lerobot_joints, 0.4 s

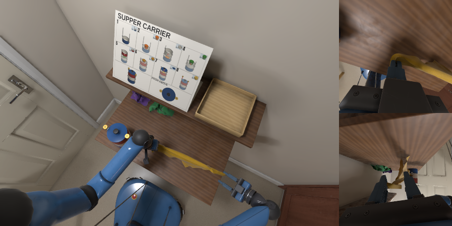R joints 39 11 76 55 -109 -120, 457 -296 133, 21 83 -52, -97 11 -21, 40. L joints -14 -3 107 8 -97 34, 424 101 108, 8 -16 -98, 32 -93 18, 2. Torso joints 786. Base. Camera 293 -51 1037, 36 17 -92, 47 -88 2
{"right_j1.pos": 38.7, "right_j2.pos": 11.4, "right_j3.pos": 75.8, "right_j4.pos": 55.5, "right_j5.pos": -109.1, "right_j6.pos": -120.1, "right_grip.pos": 42, "left_j1.pos": -13.7, "left_j2.pos": -2.9, "left_j3.pos": 107.1, "left_j4.pos": 7.8, "left_j5.pos": -97.4, "left_j6.pos": 34.3, "left_grip.pos": 2, "t1.pos": 786.3, "forward.pos": 0.0, "left.pos": 0.0, "turn_left.pos": 0.0}

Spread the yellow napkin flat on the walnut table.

{"right_j1.pos": 39.4, "right_j2.pos": 11.4, "right_j3.pos": 75.9, "right_j4.pos": 56.2, "right_j5.pos": -109.4, "right_j6.pos": -120.0, "right_grip.pos": 42, "left_j1.pos": -13.6, "left_j2.pos": -2.9, "left_j3.pos": 107.1, "left_j4.pos": 7.1, "left_j5.pos": -97.6, "left_j6.pos": 34.8, "left_grip.pos": 0, "t1.pos": 786.3, "forward.pos": 0.0, "left.pos": -0.1, "turn_left.pos": 0.0}
